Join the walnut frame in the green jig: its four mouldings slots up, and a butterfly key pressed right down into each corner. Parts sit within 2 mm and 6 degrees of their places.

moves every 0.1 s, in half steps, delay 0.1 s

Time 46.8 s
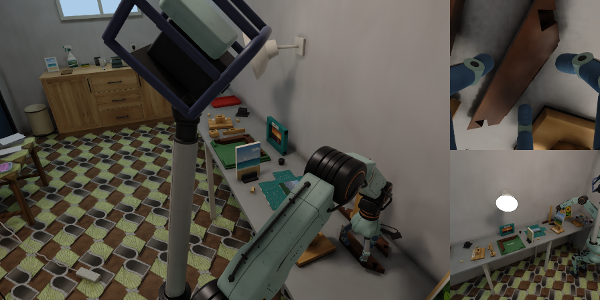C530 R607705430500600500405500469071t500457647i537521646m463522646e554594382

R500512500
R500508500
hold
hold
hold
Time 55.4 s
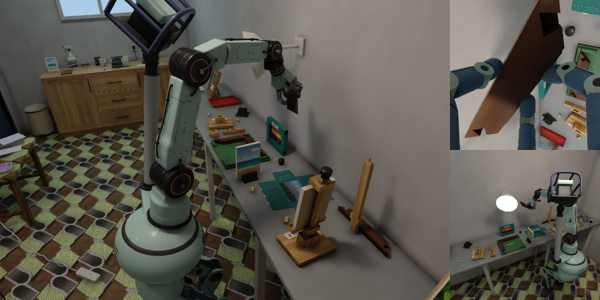C530 R563610552543584533411533530041t500466647i521515644m479515644e471556475

B499517500
B499515500
B500513500
B500510500
B500508500
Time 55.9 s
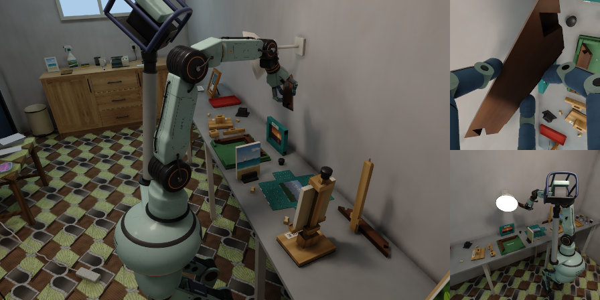C530 R560610560543584533411533530041t500466647i521515644m479515644e468556483

B500506500
hold
hold
hold
hold
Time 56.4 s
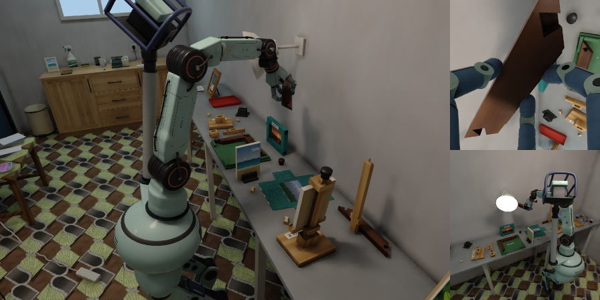C530 R559610562543584533411533530041t500466647i521515644m479515644e467556486

hold
R485518514505508503500
R470540528512514507500
R454556542517520512500
R446568548522524513500
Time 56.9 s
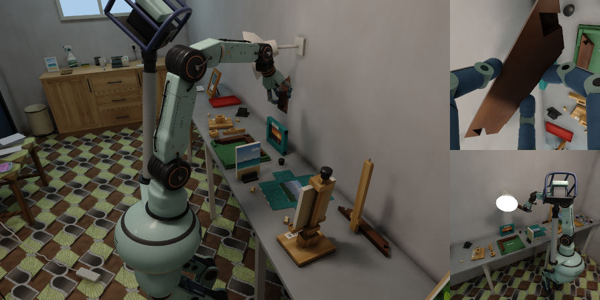C530 R555615566542584535412528538041t500466647i521515644m479515644e466556485

R440574551522526515500
R440572549521526518500
R442574549519524518500
R442574549517524519500i499492499m501491498
R441578545515524521500
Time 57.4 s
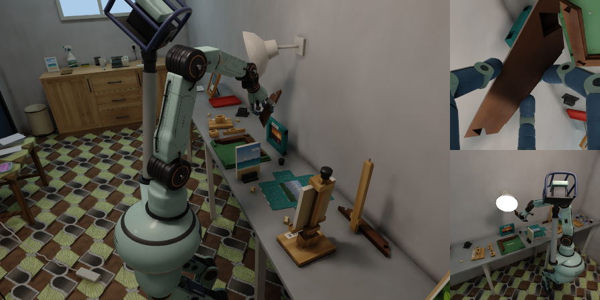C530 R539636580538583541422506562041t500466647i521515644m479515644e466556488

R442580541513524521500
R446584533509522522500
R449588529504522524500
R452590524497522523500
R451592518492524525500
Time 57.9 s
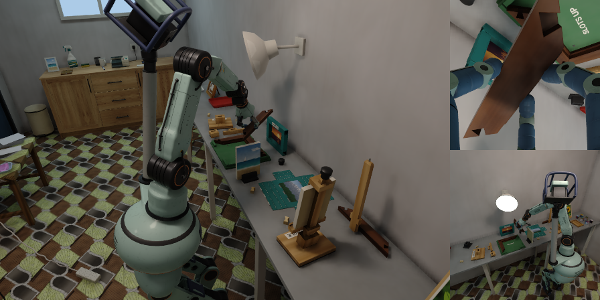C530 R524659590529587539439486578041t500466647i521515645m479515644e470560498

R452592514486524526500
R453594511478524530500
R454594507470526530500
R455590502465524527500
R461576499466520522500i496495498m505495498
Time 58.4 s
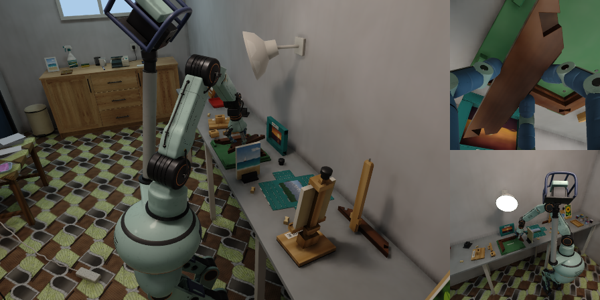C530 R511685592512598515462491592041t500466647i521515645m479515644e477570517

R470554497473514517500
R485530495486508510500
hold
R500500500500500500500i496493498m503493498
R500498500
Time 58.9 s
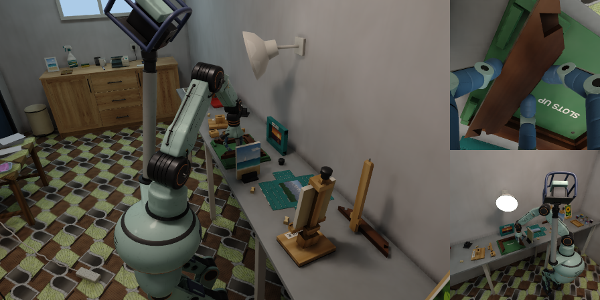C530 R505695591502600498471502596041t500467647i520516645m480516644e480580529

R502498501
R515500503500500502500
R528504504499500506500
R534506504500498508500
R530506505499498506500
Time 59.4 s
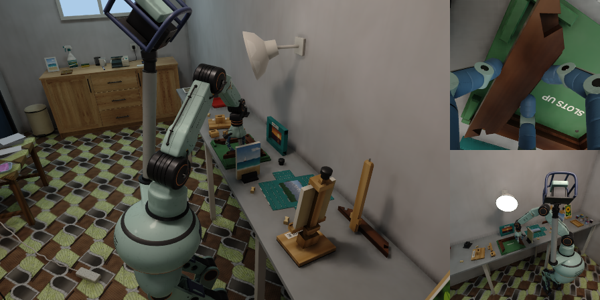C530 R509696592499600498471502596041t500467647i520516645m480516644e482581529

R522506505499500504500
R513508503500500502500
R506518501501500504500
R504524501499500504500
R507522502499500504500
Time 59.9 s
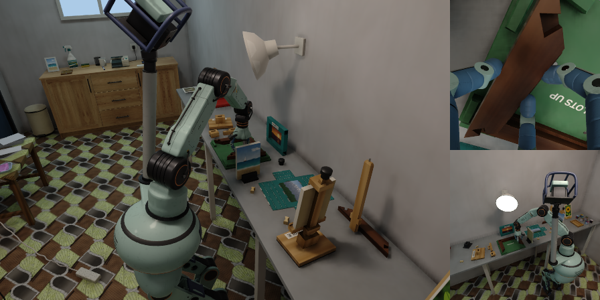C530 R513699593494600498470500596041t500467647i520516645m480516644e486585531

R507516502499500502500i497493498m503492498
R507510502
R504508501501502498500i497494498m504494498
R500508500502502493500
R498510499504500491500
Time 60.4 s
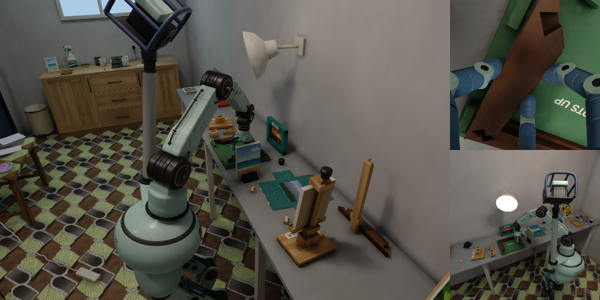C530 R514703593494600498471501596040t500467647i520516645m480516644e487589533

R498512499504498491500
R497510497502498491500
R497506497
hold
hold
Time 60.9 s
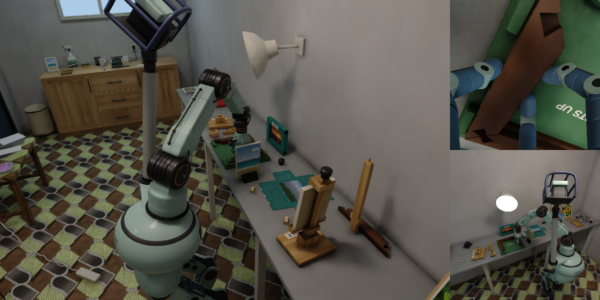C530 R514705593501600499471501596040t500467647i520516644m480516644e486587533

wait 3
R501500498
hold
hold
Rt500508498i497495499m502495499
Rt500503499i499498499m501498499
Rt500499500i501500500m499500500
Rt500497500i503501500m497501500
Rt500495500i505502500m495502500
Rt500492500i512503501m487503501
Rt500496500i515503502m485503502
Ri515503502m490501502
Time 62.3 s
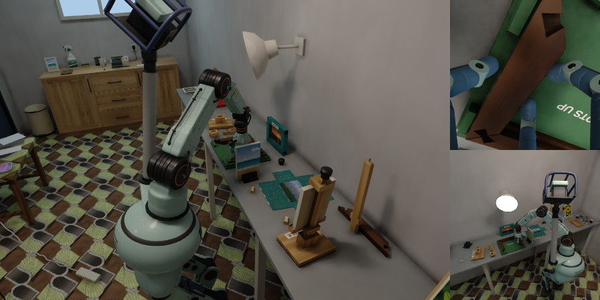C530 R514705592501600499471501596056t500460647i527519645m472520645e486587533

R500502500i512502502
Ri509502501m498500501
Ri507501501m498500501
hold
Ri503501501
